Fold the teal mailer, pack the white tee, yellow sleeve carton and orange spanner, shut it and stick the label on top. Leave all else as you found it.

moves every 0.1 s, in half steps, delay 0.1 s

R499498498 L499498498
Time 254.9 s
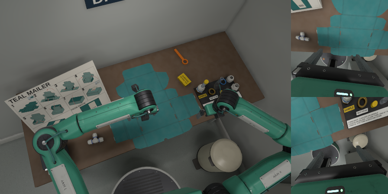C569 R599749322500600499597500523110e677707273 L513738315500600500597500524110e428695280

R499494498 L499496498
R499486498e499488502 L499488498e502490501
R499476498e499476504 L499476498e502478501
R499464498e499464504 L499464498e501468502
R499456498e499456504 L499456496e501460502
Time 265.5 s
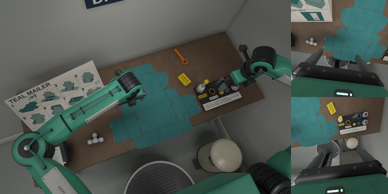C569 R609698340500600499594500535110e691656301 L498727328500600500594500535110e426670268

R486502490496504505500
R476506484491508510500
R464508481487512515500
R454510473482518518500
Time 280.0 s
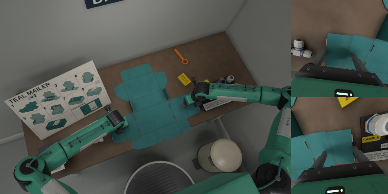C569 R587785347498600499594502534088e669692322 L484784309502600500593498536088e416699251

R465462485 L534464511
R493494496498498506500 L506494500e495494496
R527528508 L474526488
R533558510 L467556486
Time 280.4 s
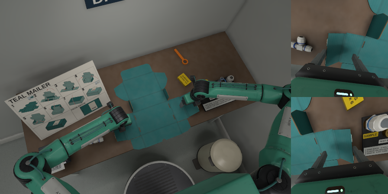C569 R584778345498600499594502534087e668690323 L487777310502600500593498536086e416696253

R517564505 L480564490
R499542498 L499544496
R485508493502500499500 L513510504501500502500
R481484492504500493500 L519484506499500510500
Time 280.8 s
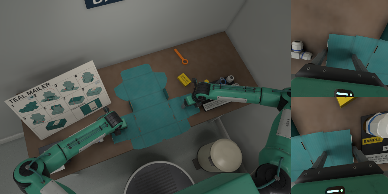C569 R588789347496600498594504535086e670695322 L483788308504600500593496535086e415701249

R482474490507500485500 L518472503495502515500
R478466489508500481500 L523466507495502517500
R474468488507500483500 L525468508493500517500e533480550
R480480490503500490500 L519480506497500510500
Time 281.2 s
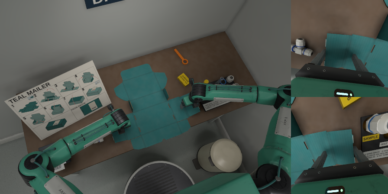C569 R586785346507600503594493534088e665694325 L485784309493600497593507535088e419699256

hold
L508500500501502498500
hold
hold
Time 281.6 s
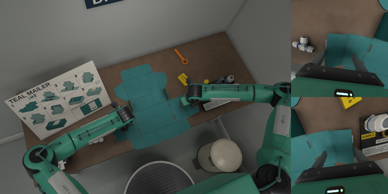C569 R585782346513599505593487534087e662693327 L487781310487599495593514535087e422697260

L506502500
R491500495499500502500
R482490490502500494500
R469480486505498491500
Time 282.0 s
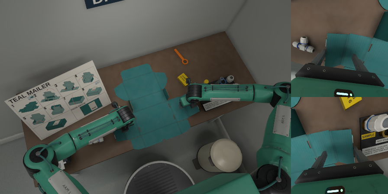C569 R584782346513599505593486534087e662693327 L487781310487599495593514535087e422697261

R460478481502498492500e455496524
R459484483501500498477e463496520
R476492489500500500500
R493496496501500498460
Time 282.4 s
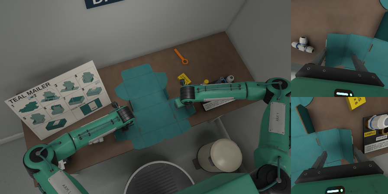C569 R577778343519598507592480534086e654692331 L487782310488599495593513535086e422697261

R502498499501500498460
R504500499503500497460
R504500499503500497500
R502500499501500496460 L502496499500500500500
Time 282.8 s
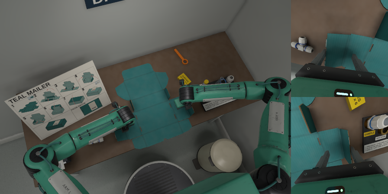C569 R578778343521597508591477534059e653692332 L487781310488599495593513534086e422697260

R504502499501500496460 L511488504498500508500
R504502499501500496471 L525478508496500513500
L534476511
R497504497500500500500 L540480512499500502481
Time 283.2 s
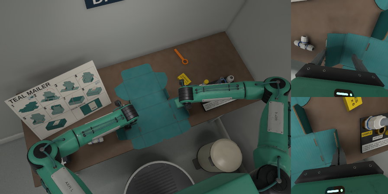C569 R579778344525596509590474534002e652692332 L490778311482598493592519534087e425696264

L534490511502500494500
L531496509504500489470
L525500508506500481500
L522502509509500478479e486508483
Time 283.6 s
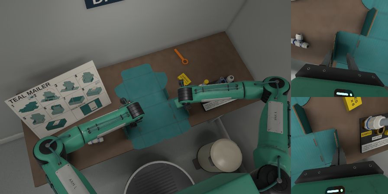C569 R579778344526596510590472534002e651692333 L497777313487599494593514535046e429697268

L519508506509500478500
L519514506509500478500
L523522507508500480500
R495504496498500506524 L527530508507500483500
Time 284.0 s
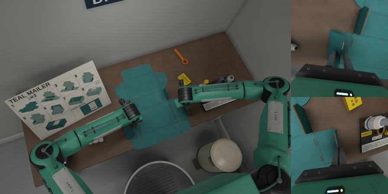C569 R579778344526596510590473533002e651692333 L501779315503600501594497535026e426699264

R484502491496500513500 L523542507
R472502487492500520500 L518548503
R465502485489500528500 L510532501
R459508483488500534500 L505514497
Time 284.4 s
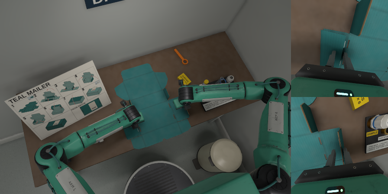C569 R575779342516598506592483535026e652693332 L505787317508600503593492535026e428705263

R460518481487500536500
R463528484488502532500
R470536489494500521500
R480538492497500510500
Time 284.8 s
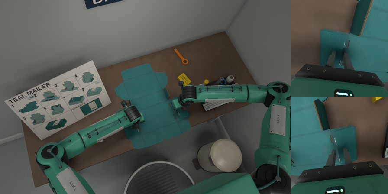C569 R567783339494600497594507534026e657697329 L506787317507600503593492535026e429706263

R489526495499500502500
hold
hold
hold
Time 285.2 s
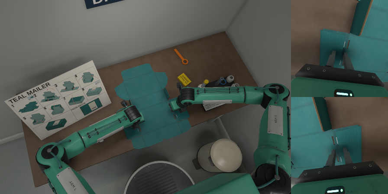C569 R565788339492600497593509535026e655700328 L506787317507600503593492535026e429706264

R521464506e520474498 L489466495
R541428515500500500512e543452490 L476426490499500498512e467456486
R552404514501500498500 L464400483500500500500e458442479
R548408500501500496526 L467406471499500502515e460446475
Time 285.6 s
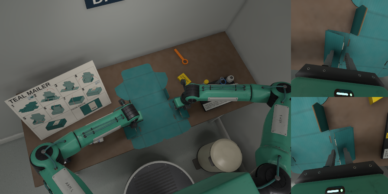C569 R571779341492600497593509534037e660695328 L502778316508600502593492535038e426702262

R535434467 L490434451e474464482
R522466434501500498517 L520464435498500501517
R515490410501500496500 L545486422499500504500
R510504405 L554502420499500504500
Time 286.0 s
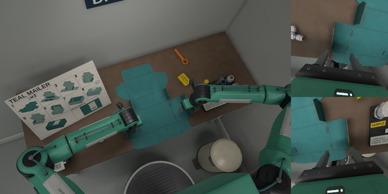C569 R577767332494600498594507534070e669689323 L502766305506600502593493535070e420694258

R508536425 L543536436
R508568454501500498500 L521570458
R506592479e485538502 L507592477498500501500e514550496
R504596489501500498503e480538502 L502596486499500502503e515546498
